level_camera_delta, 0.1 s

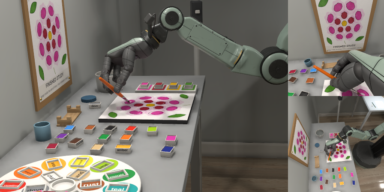R -106 337 1221, -25 78 -57, -89 5 46, 6, tips 20 42 149, 31 66 150, 8 68 150, -14 52 68. Camera 425, -2 29 96, 100 5 0

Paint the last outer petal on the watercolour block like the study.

R498500506500500500494t503519494i497489496m499494497r500500500
